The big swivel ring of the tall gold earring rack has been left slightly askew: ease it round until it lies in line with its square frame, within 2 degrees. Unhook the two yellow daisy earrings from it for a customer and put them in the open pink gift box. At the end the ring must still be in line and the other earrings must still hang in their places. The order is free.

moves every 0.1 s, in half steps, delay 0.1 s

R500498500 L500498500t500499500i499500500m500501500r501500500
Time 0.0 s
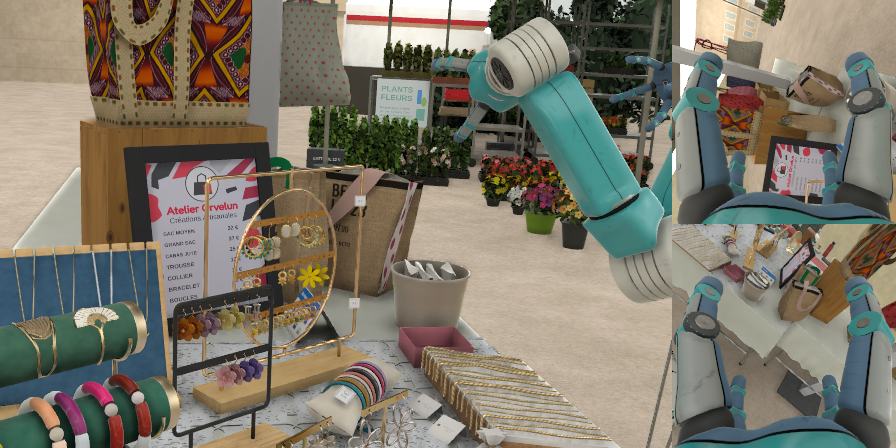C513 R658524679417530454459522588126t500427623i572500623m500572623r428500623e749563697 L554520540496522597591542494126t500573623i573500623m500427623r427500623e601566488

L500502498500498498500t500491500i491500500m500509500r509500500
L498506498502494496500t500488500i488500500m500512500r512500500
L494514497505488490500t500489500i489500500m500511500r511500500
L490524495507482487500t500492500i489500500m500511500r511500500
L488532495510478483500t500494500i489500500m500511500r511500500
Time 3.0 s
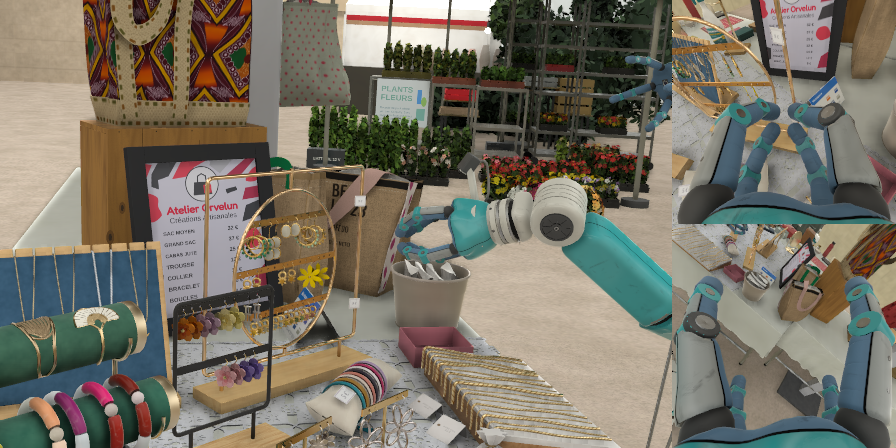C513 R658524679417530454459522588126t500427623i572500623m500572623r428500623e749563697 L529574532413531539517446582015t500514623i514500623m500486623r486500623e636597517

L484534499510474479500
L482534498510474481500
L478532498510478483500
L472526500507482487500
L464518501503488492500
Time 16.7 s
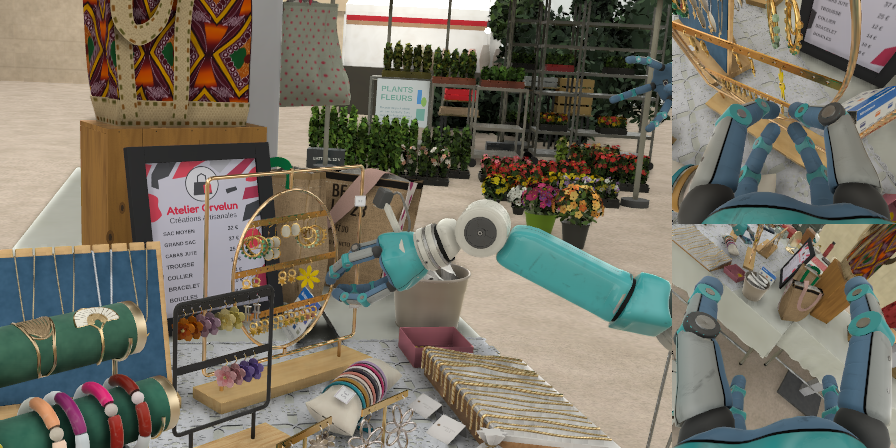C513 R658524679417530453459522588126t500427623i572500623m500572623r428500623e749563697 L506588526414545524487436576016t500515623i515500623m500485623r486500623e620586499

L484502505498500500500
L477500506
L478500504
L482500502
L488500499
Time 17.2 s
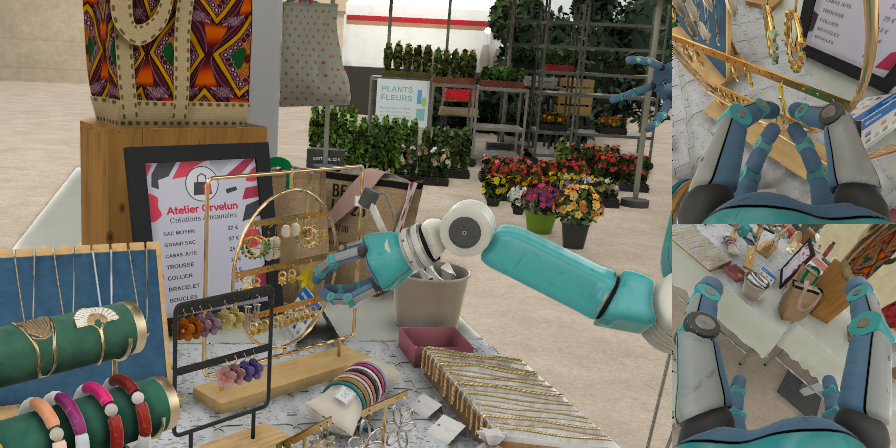C513 R658524679417530453459522588126t500427623i572500623m500572623r428500623e749563697 L501589528414546523487437577016t500515623i515500623m500485623r486500623e615586501

L494498499
hold
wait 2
Lt500495500i494500500m500505500r505500500
hold
Lt500494500i494500500m500505500r506500500
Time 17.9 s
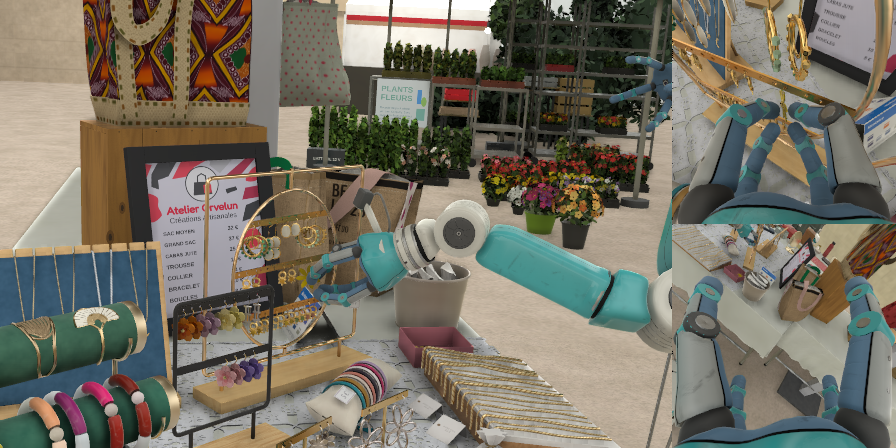C513 R658524679417530453459522588126t500427623i572500623m500572623r428500623e749563697 L500589528414546523487437577012t500513623i513500624m500487623r488500624e614585501

Lt500494500i493500500m500505500r506500500
Lt500496500i495500500m500505500r506500500
Lt500500499i499500499m500505500r506500499
Lt500496498i494500497m500503499r504500498
Lt500492496i489500494m500507495r509500494
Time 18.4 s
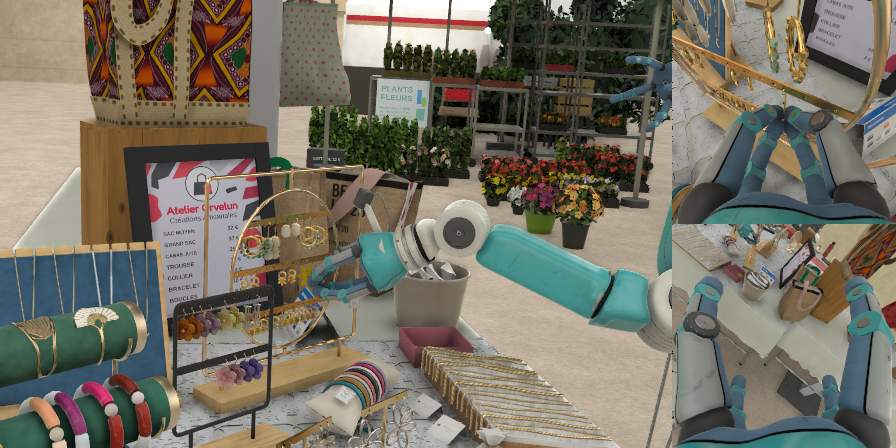C513 R658524679417530453459522588126t500427623i572500623m500572623r428500623e749563697 L500589528414546523487437577004t500509624i509500625m500492624r493500625e614585501

Lt500489495i484500492m500512492r513500492
Lt500488493i483500490m500514491r515500490
Lt500489494r515500491
hold
Lt500492496i487500493m500507496r509500495
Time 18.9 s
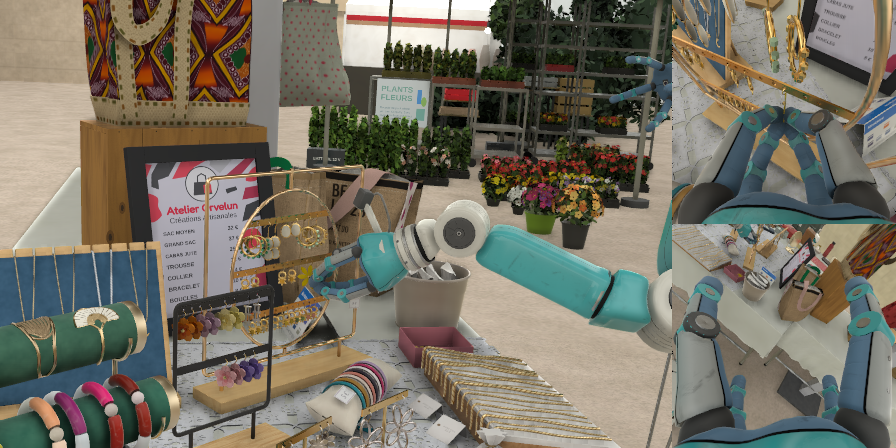C513 R658524679417530453459522588126t500427623i572500623m500572623r428500623e749563697 L500589528414546523487437577000t500507624i508500624m500495622r495500623e614585501

hold
L500498500502500502500
L500498500508500505500
L500498500516500505500
L502498502526500504500
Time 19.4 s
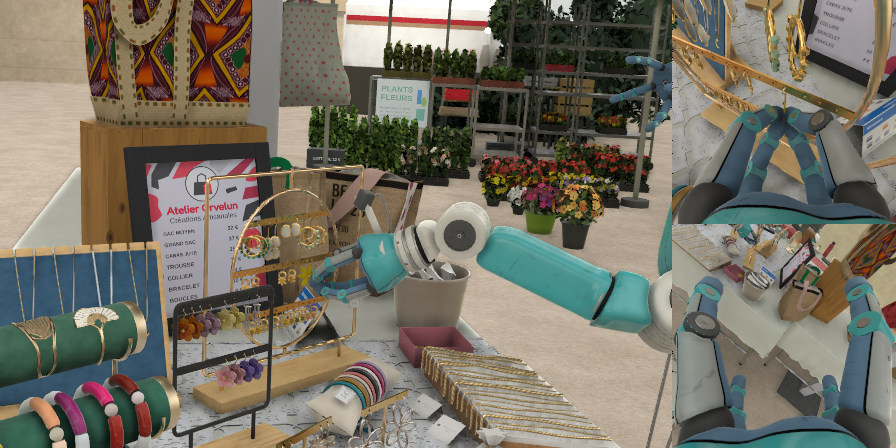C513 R658524679417530453459522588126t500427623i572500623m500572623r428500623e749563697 L500589528413544524488435575000t500508624i508500624m500495622r495500623e614586501

L502498504532498505500
L502498504534496503500
L503496506534496501500
L506494504532496497500
L506492503527496494500
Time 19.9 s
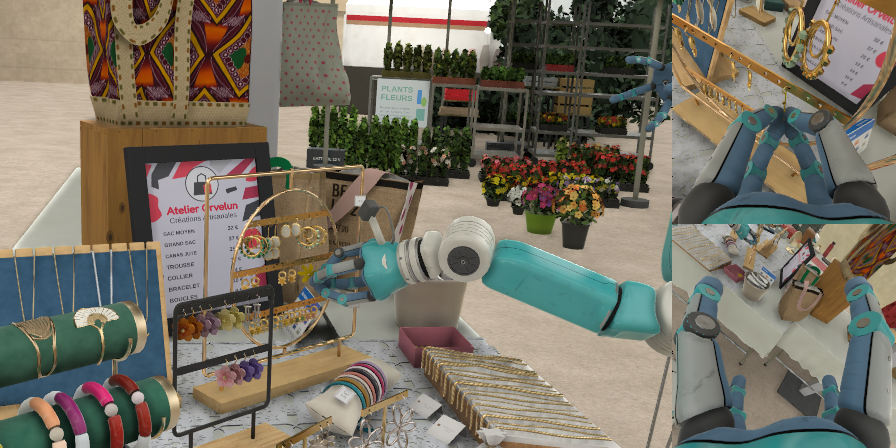C513 R658524679417530453459522588126t500427623i572500623m500572623r428500623e749563697 L500588529412533533489417554000t500508624i508500624m500495622r495500623e617588504

L506492499523498492500
L506494497515498493500
L506494495508500495500
L508494495504500496500
L507494491502500498500
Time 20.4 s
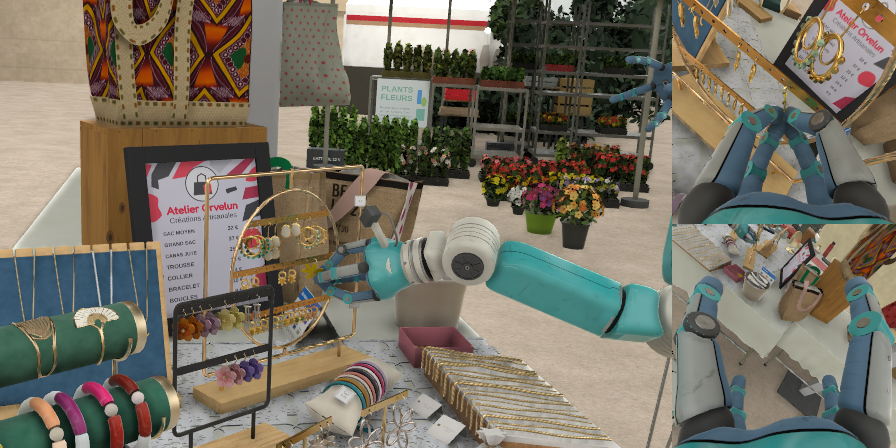C513 R658524679417530453459522588126t500427623i572500623m500572623r428500623e749563697 L502587529413532537483409538000t500508624i508500624m500495622r495500623e618589504

L507494491
L507494491
L509494489
L509494489
L509494489
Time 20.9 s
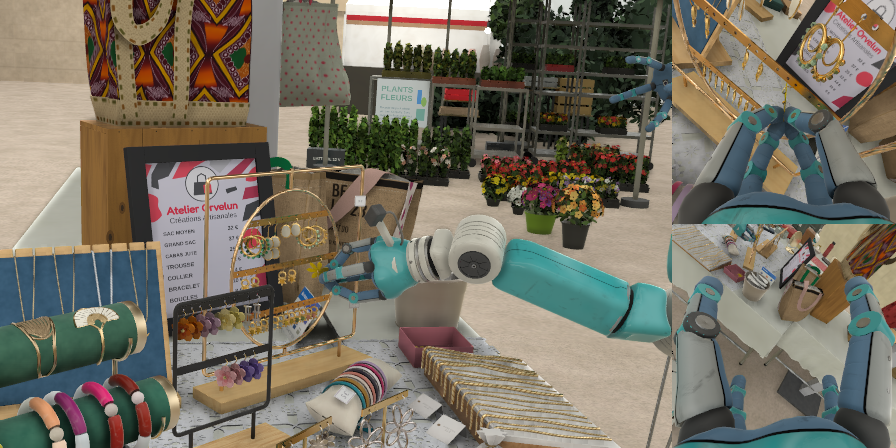C513 R658524679417530453459522588126t500427623i572500623m500572623r428500623e749563697 L504586526413532538482409538000t500508624i508500624m500495622r495500623e620588502

L509496487
L509496489
L505496492
hold
hold
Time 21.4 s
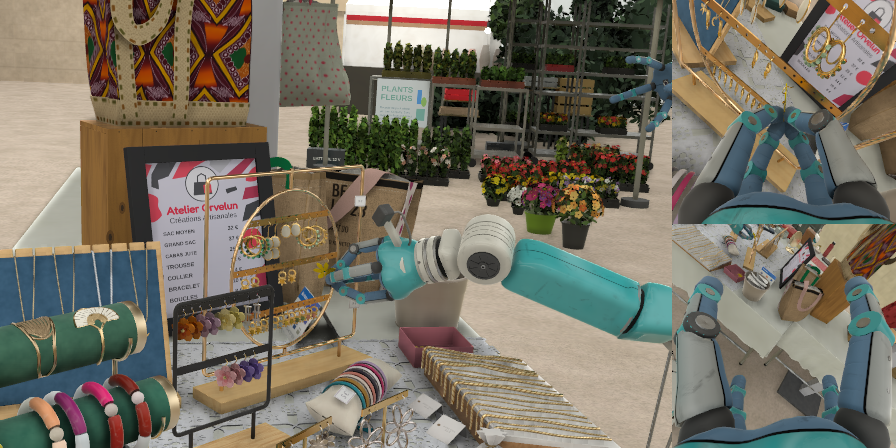C513 R658524679417530453459522588126t500427623i572500623m500572623r428500623e749563697 L506586524413532538482409538000t500508624i508500624m500495622r495500623e622587501

L500498500
L506498501
L516498501
L530500503498500498500
L542500508497502494500
L549504518491506487500
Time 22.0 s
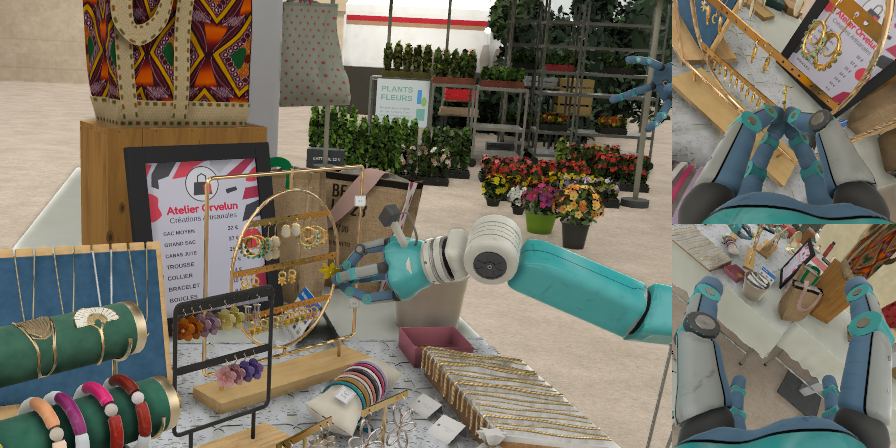C513 R658524679417530453459522588126t500427623i572500623m500572623r428500623e749563697 L509586524413533537482409538000t500508624i508500624m500495622r495500623e625588500

L548508528485508483500
L543512536482510478500
L541514540482512476500
L541512542480512474500
L541512542480512474500e481492492
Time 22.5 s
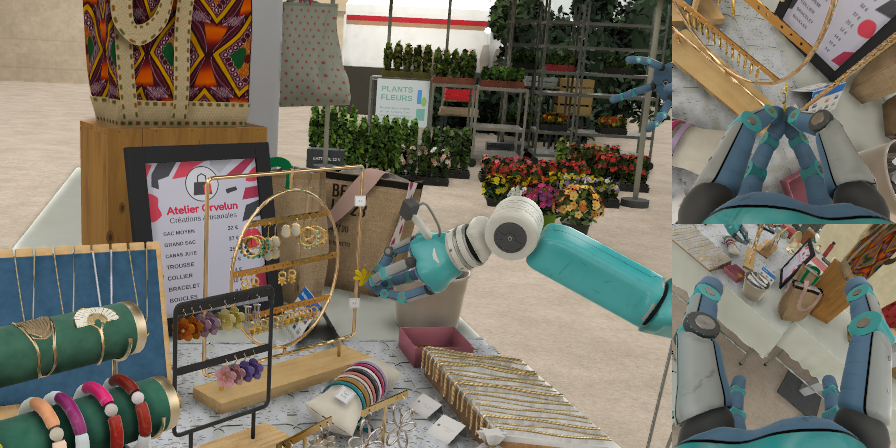C513 R658524679417530453459522588126t500427623i572500623m500572623r428500623e749563697 L521589532423552538471419551000t500508624i508500624m500495622r495500623e629586497

L539514541480512474500e474492496
L538514543478512474500
L540514544478512474500
L541512542480512474500
L539512541480512474500
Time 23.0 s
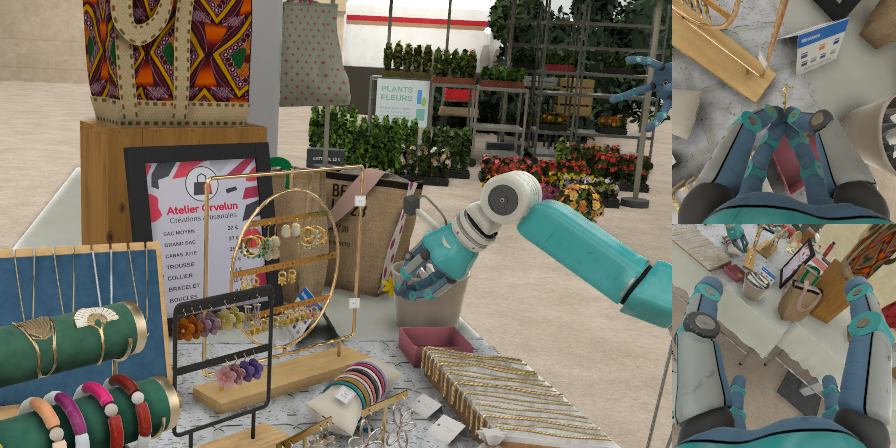C513 R658524679417530454459522588126t500427623i572500623m500572623r428500623e749563697 L533595545444577532459442570000t500508624i508500624m500495622r495500623e620583495

L536514543480512474500
L533524537482512476500
L528536530485510483500i488501493
L520550520491506487500
L511558509497502494500
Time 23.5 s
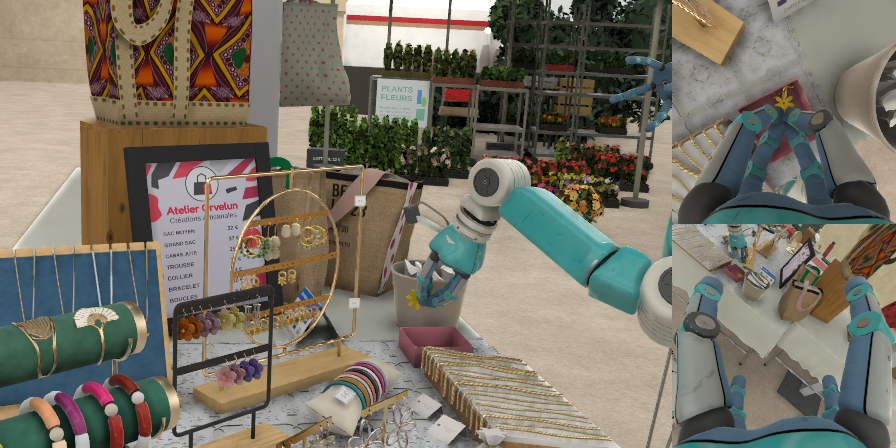C513 R658524679417530454459522588126t500427623i572500623m500572623r428500623e749563697 L542602554463590523457461582000t500508624i508500624m500495622r495500623e612581497

L506558503e525516512
L502546500
L500530500i488501493
L500518500i488501493
L500508500i488501493
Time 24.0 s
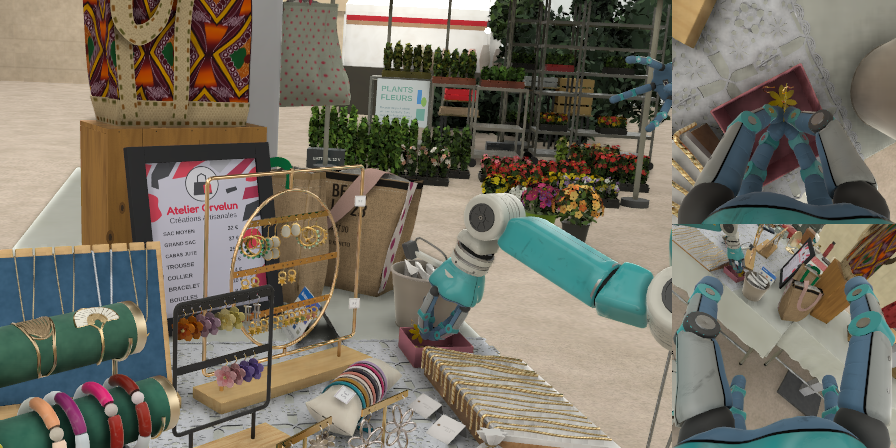C513 R658524679417530454459522588126t500427623i572500623m500572623r428500623e749563697 L543615555466591522457464583000t500508624i508500624m500495622r495500623e616584499

Li488501493
Li488501493
hold
hold
Lt500496498i494500497m500503498r505500497
Lt500501500i499500500m500501500r501500500
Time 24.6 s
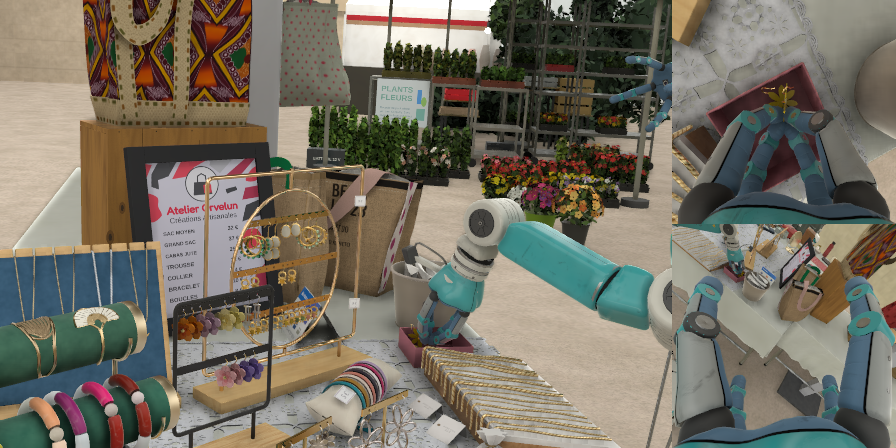C513 R658524679417530453459522588126t500427623i572500623m500572623r428500623e749563697 L543616555465591522457464583000t500508624i508500624m500495622r495500623e616585499

Lt500502500i501500500m500499500r498500500
Lt500502500i502500500m500497500r497500500
Lt500506499i506500499m500493500r493500499
Lt500506499r493500500
Lt500503499i504500499m500494501
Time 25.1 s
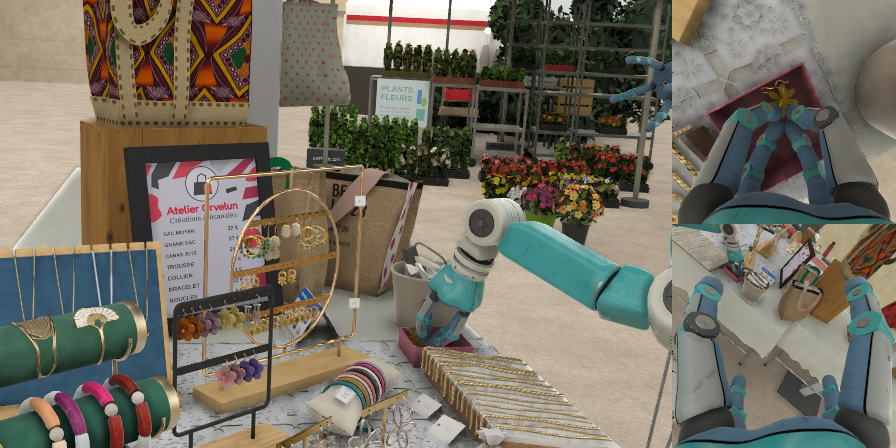C513 R658524679417530453459522588126t500427623i572500623m500572623r428500623e749563697 L543616555465591522457464583009t500513624i512500624m500490622r490500623e616585499

Lr497500500
hold
hold
L502492498
L502484498
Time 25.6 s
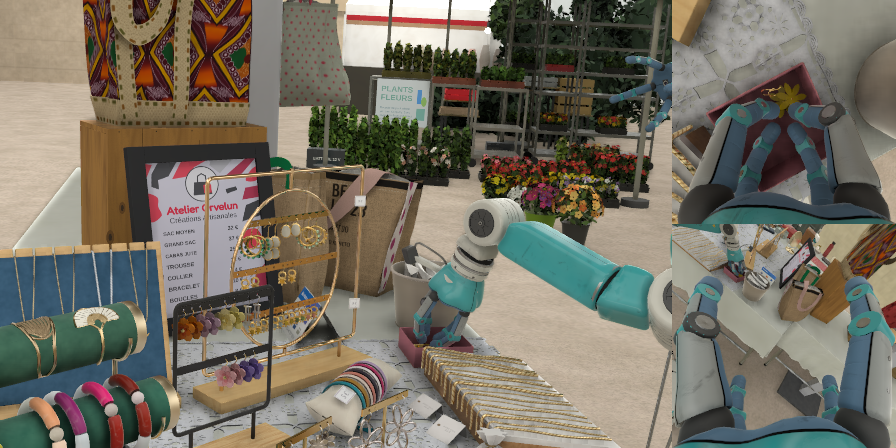C513 R658524679417530453459522588126t500427623i572500623m500572623r428500623e749563697 L543616555466591522457464583015t500515623i515500624m500486623r486500623e616585499

L500468498
L498452500
L491442491500500502500
L480444478501500506500e485486489
L465452461501498514500e495486484
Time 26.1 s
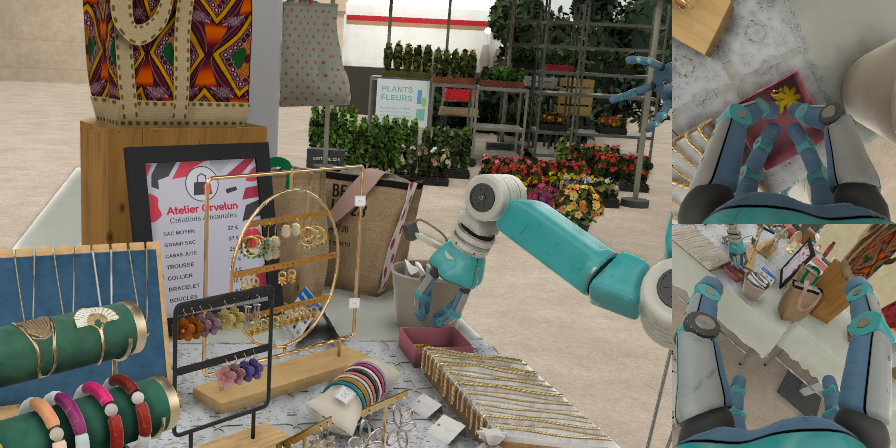C513 R658524679417530453459522588126t500427623i572500623m500572623r428500623e749563697 L542605554464591522457463583015t500515623i515500624m500486623r486500623e613582498

L449464441502498520500e506486478
L436470428502498524500e512486475
L432474424504498526500
L430476424504498526500
L428476422504496526500
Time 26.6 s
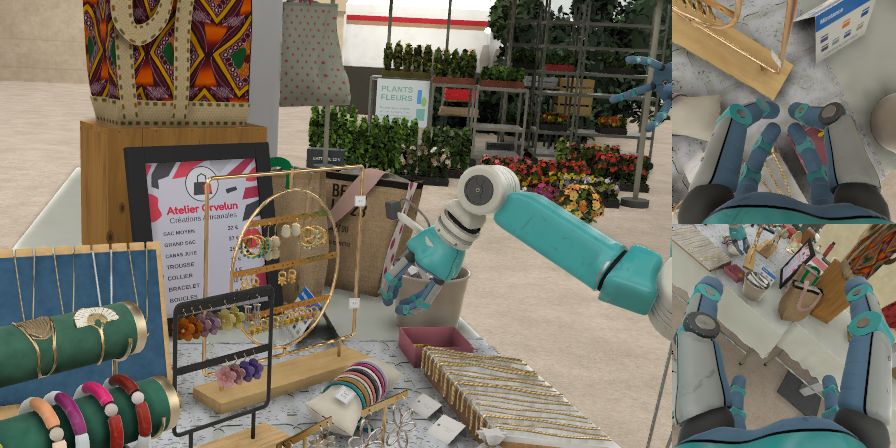C513 R658524679417530453459522588126t500427623i572500623m500572623r428500623e749563697 L526597537447581523464453581015t500515623i515500624m500486623r486500623e614578492

L430476422504496526500
L430476422504498528500
L430476424502498528500e494496499
L428476424502496528500
L428476424504496526500
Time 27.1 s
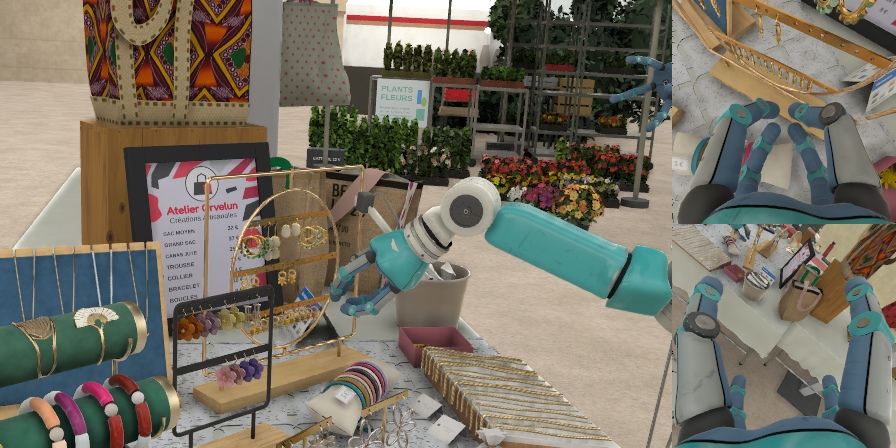C513 R658524679417530454459522588126t500427623i572500623m500572623r428500623e749563697 L507590517428565524475444579015t500515623i515500624m500486623r486500623e614575489

L430476422504498526500
L432476428504498526500
L433478438502496524500
L437482459500496518500
L445488481501498512500e456492522
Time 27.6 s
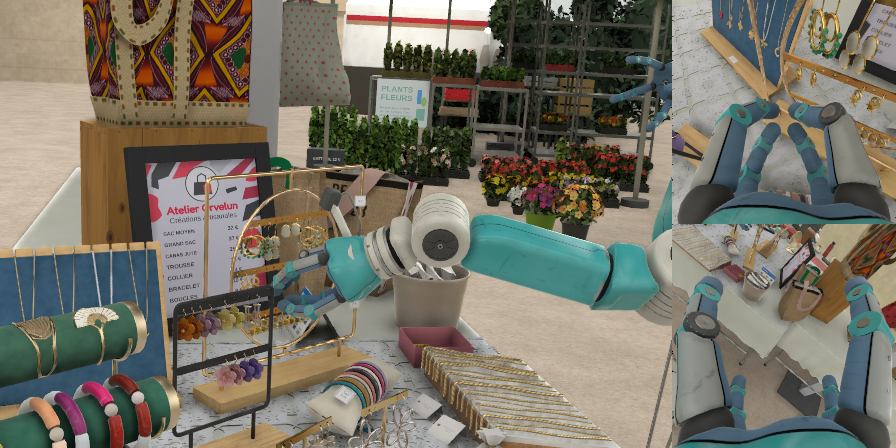C513 R658524679417530453459522588126t500427623i572500623m500572623r428500623e749563697 L487584498414546524487437576015t500515623i515500624m500486623r486500623e606571489

L460494501e464496523
L473498508500500502500
L485498507
hold
hold
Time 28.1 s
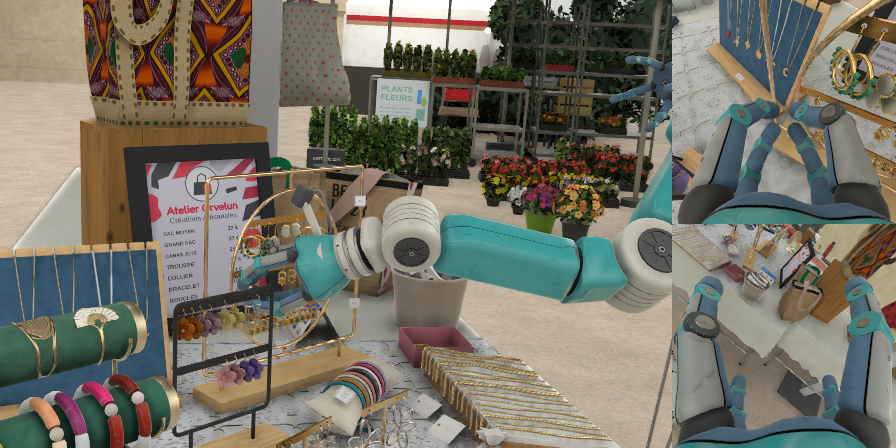C513 R658524679417530454459522588126t500427623i572500623m500572623r428500623e749563697 L479583498413542524490436576015t500515623i515500624m500486623r486500623e597570494

hold
L498498502
L494498505
L489498511
L485500513
L485498513
